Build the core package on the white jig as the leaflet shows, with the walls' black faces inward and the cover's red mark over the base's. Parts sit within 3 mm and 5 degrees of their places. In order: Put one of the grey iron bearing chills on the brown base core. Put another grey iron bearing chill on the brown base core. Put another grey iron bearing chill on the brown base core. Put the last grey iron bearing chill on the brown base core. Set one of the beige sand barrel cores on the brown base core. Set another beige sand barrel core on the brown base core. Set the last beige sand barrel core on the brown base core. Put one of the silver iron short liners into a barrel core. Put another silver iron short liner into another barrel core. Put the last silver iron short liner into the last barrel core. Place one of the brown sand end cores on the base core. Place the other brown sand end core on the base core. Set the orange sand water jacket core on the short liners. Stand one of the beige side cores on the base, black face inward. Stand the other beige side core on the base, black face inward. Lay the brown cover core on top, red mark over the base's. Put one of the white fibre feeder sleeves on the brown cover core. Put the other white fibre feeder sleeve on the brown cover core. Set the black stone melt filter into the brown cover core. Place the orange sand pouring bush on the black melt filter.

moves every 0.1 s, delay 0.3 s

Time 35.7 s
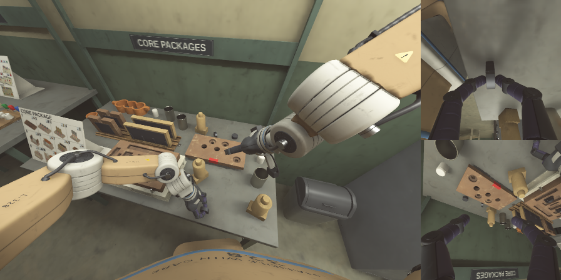C547 R527588323481582554406500467070t500456646i500543646e579495295 L495663298533594492525500597013t500514646i500485647e425572290

L499482499500496500500t500473484i500539473
L499472500500492500500t500473484i500539474
L499464501500486500500
L497453506500480500500t500474485
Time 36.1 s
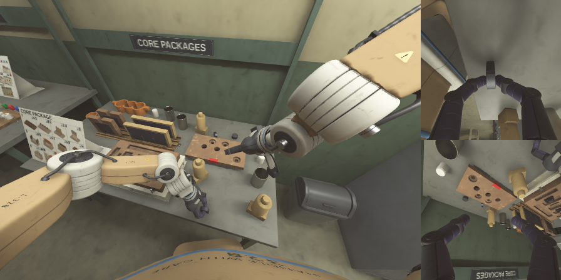C547 R527588323481582554406500467070t500456646i500543646e579495295 L495662298533594492523500597008t500513645i500488646e425572291

L495446510500476500500
L492445518500474500500
L489448526499473500500
L486455534499473500500e492469507
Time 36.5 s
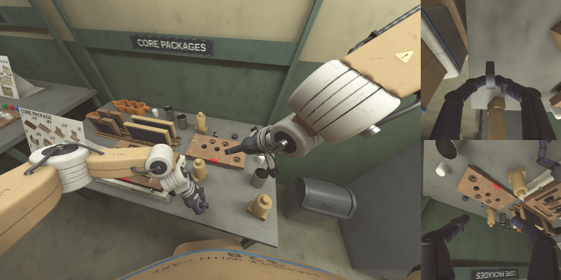C547 R527588323481582554406500467070t500456646i500543646e579495295 L494648300534594499505500600007t500512645i500488646e419567292

L483463540499473500500e495463507
L480470547500473500500e496468505
L479477550500473500500e500478503
L479483550500474500500
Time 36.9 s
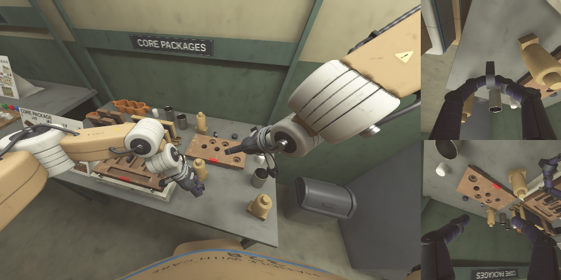C547 R527588323481582554406500467070t500456646i500543646e579495295 L490628310532594511467500594007t500512645i500488646e415555295

L480489548500475500500
L485502537501481500500
L490511525501487501500
L494510512501493501500
